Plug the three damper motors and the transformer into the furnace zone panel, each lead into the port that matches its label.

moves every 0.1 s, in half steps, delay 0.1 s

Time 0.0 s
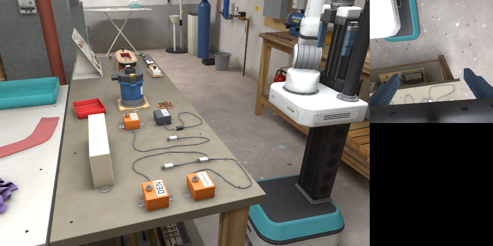C526 R613550482499600500522500402110e634477572

hold
B503500501
B512500505
B523500511
B533501518
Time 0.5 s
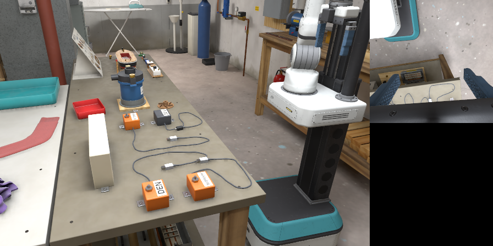C526 R610550481499600500522500402110e632477571

B540501524
B544501527
B544501528
B541501528
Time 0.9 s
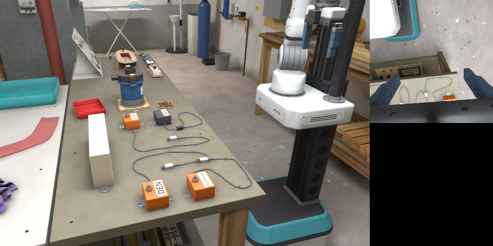C526 R598550475499600500526500404110e616477566

B533501525
B523502520
B511502512
hold
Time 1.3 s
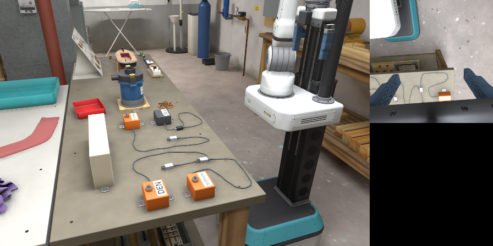C526 R590550471499600500531500405110e603477562

hold
hold
hold
R483496511500500503500 B500500500
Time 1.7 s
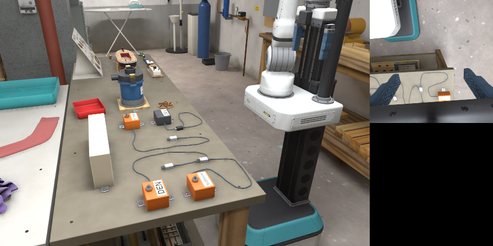C526 R590550471499600500531500405110e602477562

R462492521498500507500
R436488534495502510500
R420486546494502514500
R412484552494500517500
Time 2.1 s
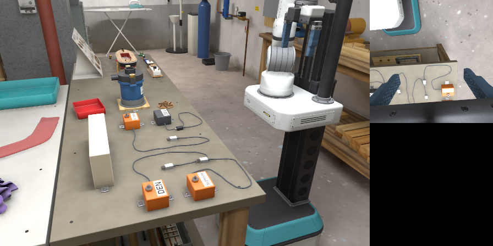C526 R580548476494600498531500405110e603477566

R407482553495500518500
R406482551495502518500
R406482551495502518500
R409482551495502518500
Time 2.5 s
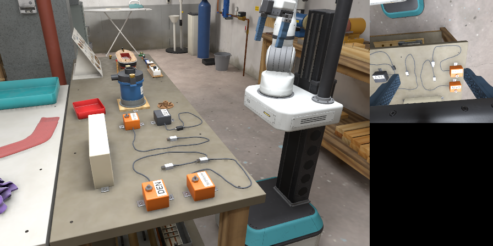C526 R561544488482598494530500405110e606477576

R412484549495502515500
R425486542497502514500
R438488536497500514500
R452490525497500511500
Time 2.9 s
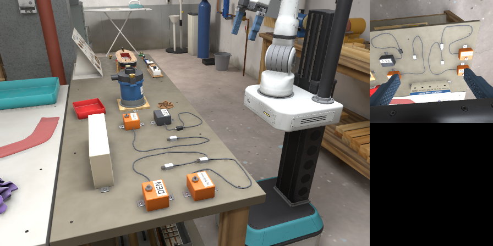C526 R544541498471595491529500404110e610477581

R468492518
R483496508500500503500
hold
hold
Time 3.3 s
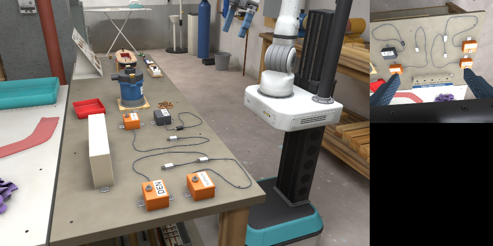C526 R538540501468594490529500404110e612478582

hold
hold
R500506500e500506500
R500518500e500518500
R500530500e500532500
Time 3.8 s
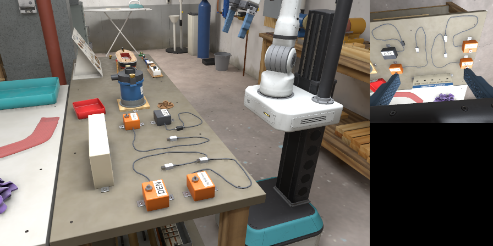C526 R538541502468594490529500404110e612478582

R500542500e500540500
R500550500e500542500
R500552500e500542500
R500546500e500542500
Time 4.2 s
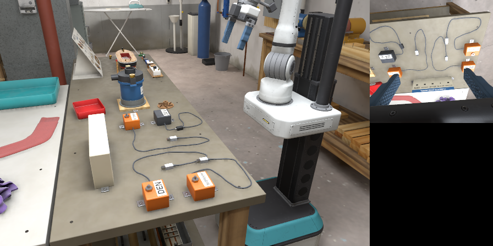C526 R538551502468594490529500404110e612486582

R500540500e500542500
R500540500e500542500
R500540500e500542500
R500540500e500542500
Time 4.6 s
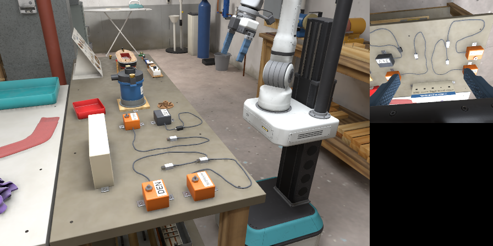C526 R538560501468594490529500404110e612495582

R500540500e500542500
R500542500e500542500
R500542500e500542500
R500540500e500542500
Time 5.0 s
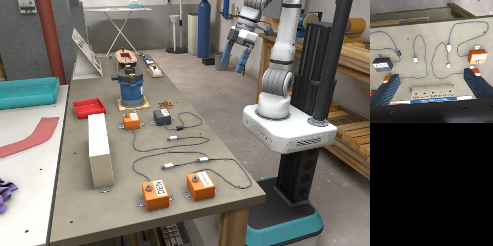C526 R538569501468594490529500404110e612504582

R500540500e500542500
R500540500e500542500
R500532500e501542501
R500520500e501532501
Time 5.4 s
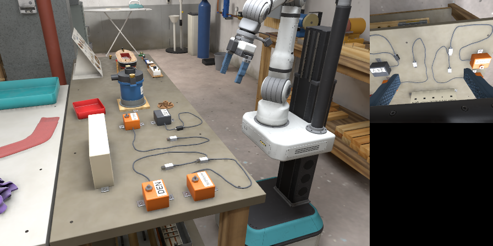C526 R538578501468594490529500404110e612514582

hold
hold
hold
hold
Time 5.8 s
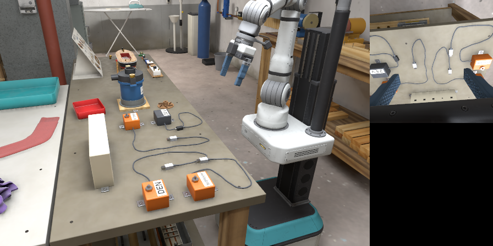C526 R538580501468594490529500404110e612518582

hold
R488512490500500500460
R471526478500500503460
R452542460498498504460
R441552451498496504460
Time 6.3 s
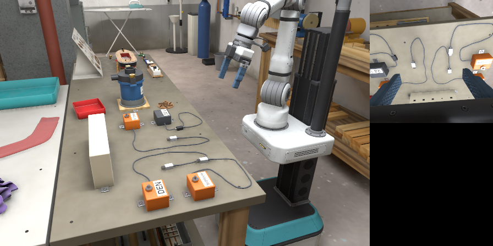C526 R535582499467594490529500404101e610517579

R434558446498496504460
R430558445498496504460
R430558445497496506460
R432560443497496506467
